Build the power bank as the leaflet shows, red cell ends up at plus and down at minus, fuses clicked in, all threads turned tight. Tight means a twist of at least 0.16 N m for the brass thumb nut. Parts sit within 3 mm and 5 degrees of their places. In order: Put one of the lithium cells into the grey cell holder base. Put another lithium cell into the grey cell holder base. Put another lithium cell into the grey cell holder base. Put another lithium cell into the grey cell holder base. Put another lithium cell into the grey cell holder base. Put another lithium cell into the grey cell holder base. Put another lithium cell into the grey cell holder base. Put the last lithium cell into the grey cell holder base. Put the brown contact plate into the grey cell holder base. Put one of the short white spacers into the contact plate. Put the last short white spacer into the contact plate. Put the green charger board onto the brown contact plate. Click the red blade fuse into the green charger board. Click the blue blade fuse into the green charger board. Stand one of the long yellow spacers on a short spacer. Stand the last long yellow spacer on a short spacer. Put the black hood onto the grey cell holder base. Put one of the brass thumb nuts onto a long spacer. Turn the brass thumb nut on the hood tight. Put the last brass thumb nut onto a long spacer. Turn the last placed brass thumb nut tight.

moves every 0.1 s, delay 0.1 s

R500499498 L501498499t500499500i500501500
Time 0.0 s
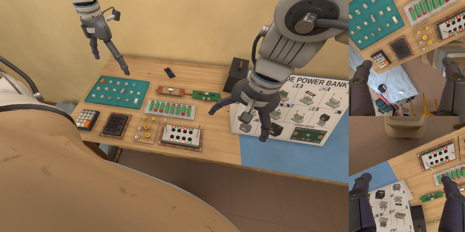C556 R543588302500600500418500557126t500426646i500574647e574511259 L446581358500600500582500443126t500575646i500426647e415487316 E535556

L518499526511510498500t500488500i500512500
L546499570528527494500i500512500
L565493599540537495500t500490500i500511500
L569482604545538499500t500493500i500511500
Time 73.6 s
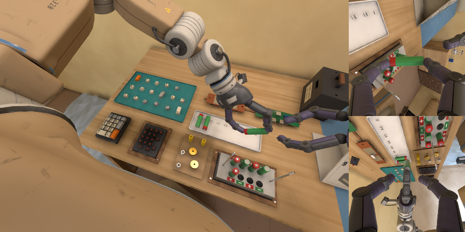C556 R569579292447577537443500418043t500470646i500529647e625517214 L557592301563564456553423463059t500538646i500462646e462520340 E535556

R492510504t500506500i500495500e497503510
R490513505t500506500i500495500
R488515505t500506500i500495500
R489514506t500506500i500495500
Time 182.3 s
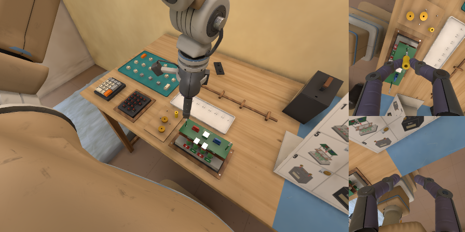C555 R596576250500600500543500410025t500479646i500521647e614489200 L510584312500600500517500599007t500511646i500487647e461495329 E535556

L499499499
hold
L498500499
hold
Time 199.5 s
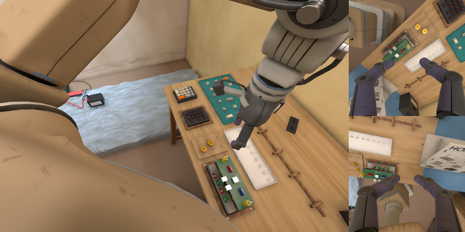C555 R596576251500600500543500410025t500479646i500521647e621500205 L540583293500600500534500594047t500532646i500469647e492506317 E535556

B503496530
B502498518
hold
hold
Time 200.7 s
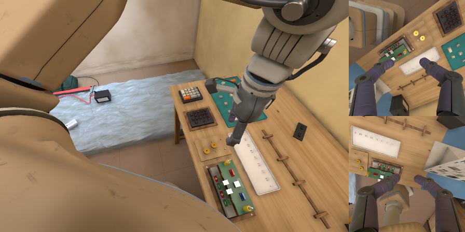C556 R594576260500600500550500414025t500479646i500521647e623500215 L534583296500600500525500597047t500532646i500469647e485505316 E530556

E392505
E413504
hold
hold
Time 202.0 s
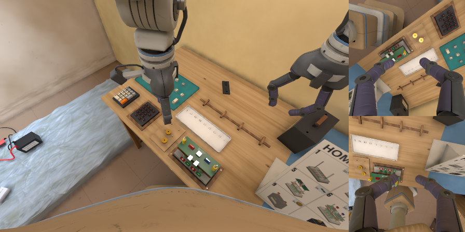C557 R570576304500600500578500437032t500475646i500524646e615499277 L492578304500600501474500597047t500532646i500468647e441500295 E500557

R530508520501547500500e505496491 L436491496e443473480
R533509520501550499500e507505496 L432496495e440486482
R535509519501551499500e509511500 L431498495e439498483
R535509517500550499500e507509500 L432500496e441505482
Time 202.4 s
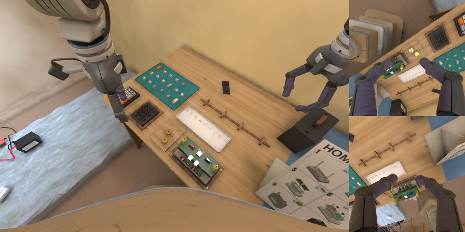C557 R584580314500600500521500402034t500474646i500525647e618498274 L466575303501600501474500597047t500532646i500468647e418489288 E500557

R535509514500549499500e505506499 L436504496e448508481
R535509513501550499500e506508500 L441508496e457506478
R536509511501550499500e507512500 L456511497e471506483
R537509510501550499500e507513501 L472512498e483507492
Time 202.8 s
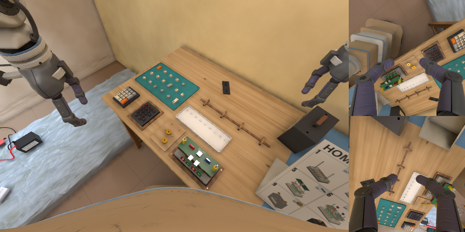C557 R599585320500600500451500413034t500474646i500525647e622502273 L441577302501600500474500597047t500532646i500468647e395492278 E500557

R538509508501550499500e506513502 L487508499
R538509507501549500500e506512502
R538509505500549500500
R538509503500550499500
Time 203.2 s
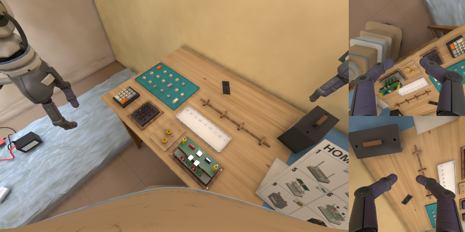C557 R615589324499600500405499468034t500474646i500525647e625507272 L436580302501600500474500597047t500532646i500468647e389494276 E500557

R537512501501549499500
R539517500501550499500
R539527498500549499500
R538538497500547499500
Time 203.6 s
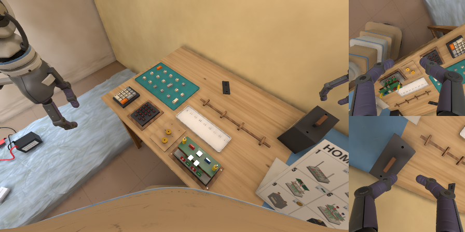C557 R632596325500600500408500539034t500474646i500525647e628514273 L436580302500600500474500597047t500532646i500468647e390494276 E500557

R532544497501540499500
R524544496501531499500
R513532497501517499500
R504519498501507499500 L498499498
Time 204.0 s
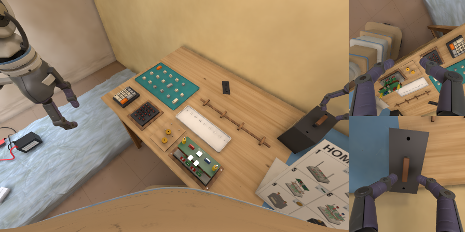C557 R644615324500600499441501580034t500474646i500525647e629525275 L436580302500600500474500597047t500532646i500468647e389494276 E500557

R499507499
hold
hold
hold
hold
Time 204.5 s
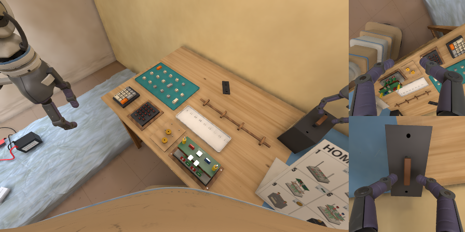C557 R645618324501600500443501582034t500474646i500525647e629528275 L435580302500600500474500597047t500532646i500468647e389494276 E500557

hold
R497497499
hold
hold
hold
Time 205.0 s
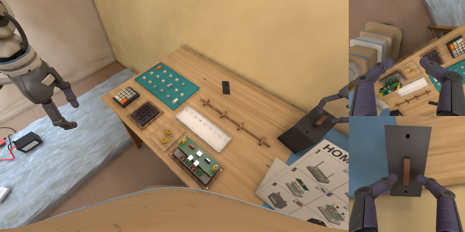C557 R645618324501600500443500582034t500474646i500525647e629528275 L436580302500600500474500597047t500532646i500468647e389494276 E500557

R499501498t500505500i500495500
R499505498500500501500
R499510498t500505500i500495500
R499512498t500505500i500495500
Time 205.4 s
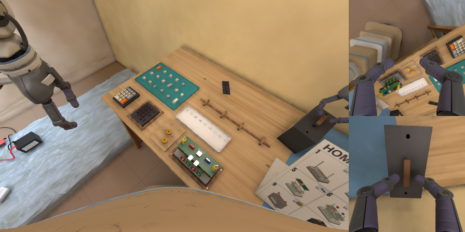C557 R645620324500600500443500582025t500479646i500521647e629529276 L436580302500600500474500597047t500532646i500468647e389494276 E500557

R499511498t500505500i500495500
R499507498t500505500i500495500e499509503
R498503499t500505500i500495500e499507503
Rt500505500i500495500
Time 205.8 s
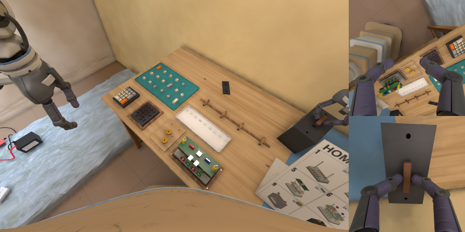C557 R645625324500600500443500582014t500485646i500515647e629533276 L436581302500600500474500597047t500532646i500468647e389494276 E500557

Rt500499500i500494500
Rt500505498i500492497
Rt500515493i500478489
Rt500525487i500467480
Rt500527485i500465477
Ri500464477
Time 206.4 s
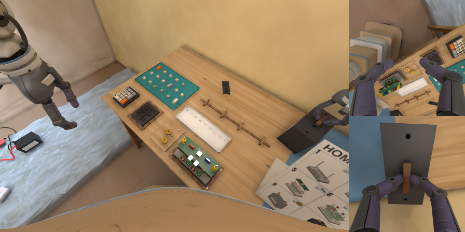C557 R645625324500600500443500582007t500487646i500512646e629533276 L436580302500600500474500597047t500532646i500468647e389494276 E500557

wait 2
R499494498
R499489499
R497480503500500498500
R494473509501500497500
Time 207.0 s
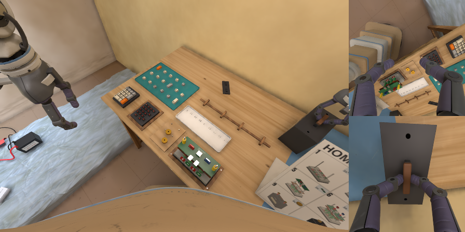C557 R645623324500600500443500582007t500488645i500512646e629532276 L435580302500600500474500597047t500532646i500468647e389494276 E500557

R487470520502500497500
R479473528502500498500
R470479530
R466486527501500502500
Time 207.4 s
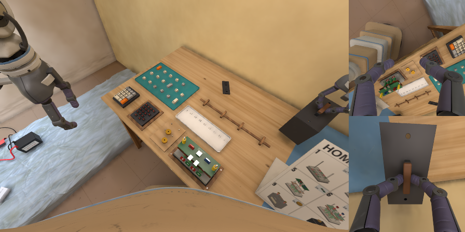C557 R640613332503600502443500582007t500488645i500512646e625527281 L435580302500600500474500597047t500532646i500468647e389494276 E500557

R467489519500500503500
R473490511498500503500
R483493504
R491497501499500500500
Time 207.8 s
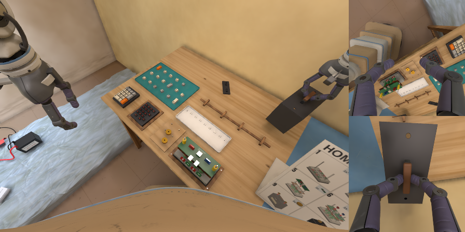C557 R628608341500600501443499582007t500488645i500512646e616526289 L436580302500600500474500597047t500532646i500468647e390494275 E500557

hold
hold
hold
hold
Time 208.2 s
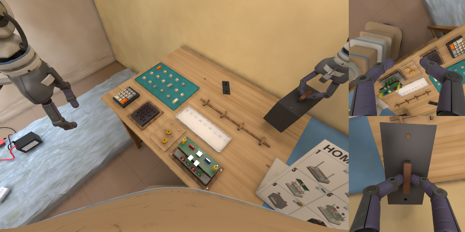C557 R626608342500600500443500582007t500488645i500512646e614526290 L436580302500600500474500597047t500532646i500468647e389494276 E500557

R498497497
hold
R499498497
hold
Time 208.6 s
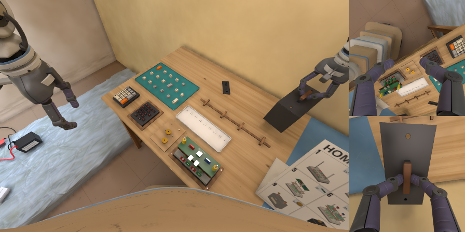C557 R626608341500600500443500582007t500488645i500512646e615526290 L436580302500600500474500597047t500532646i500468647e389494276 E500557

hold
hold
B499503500
B497511501
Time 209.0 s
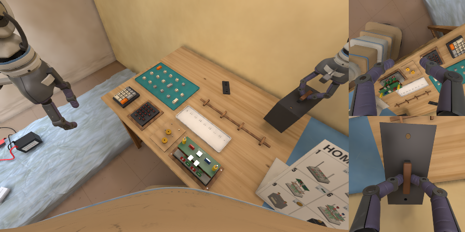C557 R626608341500600500443500582007t500488645i500512646e615526290 L436580302500600500474500597047t500532646i500468647e389494276 E500557

B494522501
B491533501
B488543501
B486551501
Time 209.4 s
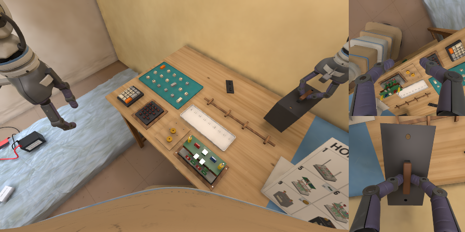C557 R625608341500600500443500582007t500488645i500512646e613525289 L434580301500600500474500597047t500532646i500468647e387494275 E500557

B485555501
B484559501
B484558502
B484555502
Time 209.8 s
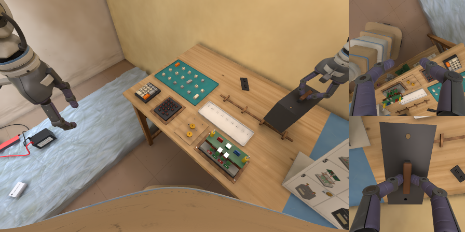C557 R626608341500600500443500582007t500488645i500512646e615526290 L435580302500600500474500597047t500532646i500468647e389494275 E500557

B486550501
B488543501
B491532501
B494521501
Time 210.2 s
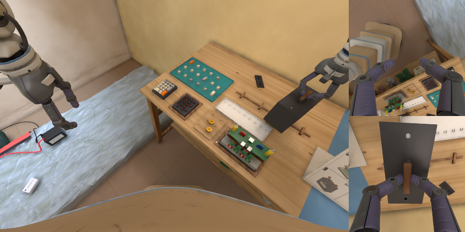C557 R626608341500600500443500582007t500488645i500512646e616526290 L436580302501600500474500597047t500532646i500468647e391494276 E500557

B497510500
hold
hold
hold
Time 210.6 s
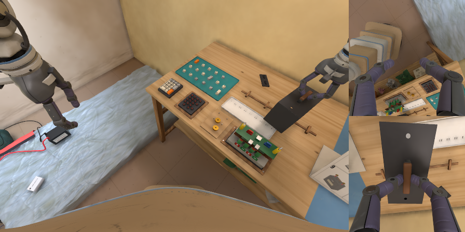C557 R626608341500600500443500582007t500488645i500512646e615526290 L436580302500600500474500597047t500532646i500468647e391494276 E500557

hold
hold
hold
hold
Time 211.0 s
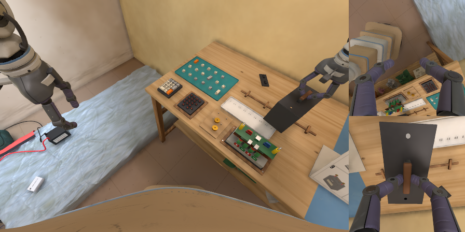C557 R626608341500600500443500582007t500488645i500512646e615526290 L436580302500600500474500597047t500532646i500468647e389494276 E500557

hold
R493489494500493500500
R486478489500486500500e507481490
R479464483500478500500t500525487i500463476e509470484
